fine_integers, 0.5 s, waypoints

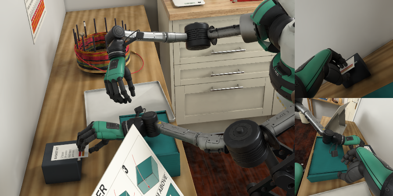R 598 -113 165, -32 20 -93, 43 90 4, 31, tips 15 24 125, 21 70 125, 4 70 125, -13 70 122, -28 73 109. L 752 38 84, 69 0 -72, -72 1 -69, 21, tips 15 -26 124, 21 -62 126, 4 -64 125, -12 -64 122, -28 -66 109. Base. Camera 607 1091 856, -5 -86 -51, -99 9 -6
59765,-11315,16474,-6075,-27010,-1716,3089,1482,2397,12472,2139,6974,12518,373,6999,12531,-1272,7046,12155,-2780,7261,10948,75204,3780,8400,-17655,17802,-7064,2137,1547,-2646,12425,2108,-6198,12575,445,-6367,12544,-1234,-6445,12162,-2760,-6631,10926,0,0,0

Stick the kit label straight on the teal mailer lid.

59746,-11407,16500,-6075,-27011,-1716,3106,1492,2376,12474,2137,6979,12516,375,7004,12528,-1296,7076,12152,-2702,7214,10948,75141,3787,8473,-17654,17801,-7065,388,1497,-3449,12430,2110,-5035,12590,446,-5394,12553,-1235,-5471,12169,-2763,-5647,10928,-18,-6,-1
